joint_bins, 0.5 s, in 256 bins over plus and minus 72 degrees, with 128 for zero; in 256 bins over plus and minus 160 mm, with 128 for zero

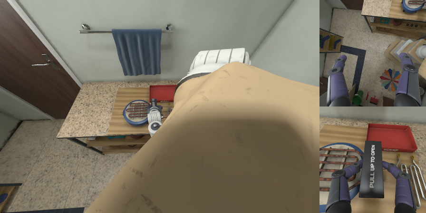R joints -18 -2 -10 99 63 -32 97, 300 -444 139, 40 -66 -64, -85 -52 0, 37, tips 0 -28 145, 0 26 146. L joints 15 134 30 142 -46 38 -139, 300 276 593, 38 -20 -90, -71 -69 -15, 126, tips 0 75 146, 0 -74 147. Torso joints 708. Base. Head -63 55. Camera 69 -63 787, 25 -51 -82, -89 -46 2

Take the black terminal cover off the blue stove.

127 128 127 137 134 125 118 45 128 128 128 128 128 128 128 128 128 128 128 128 128 255 128 128 128 128 128 128 128 128 128 128 128 128
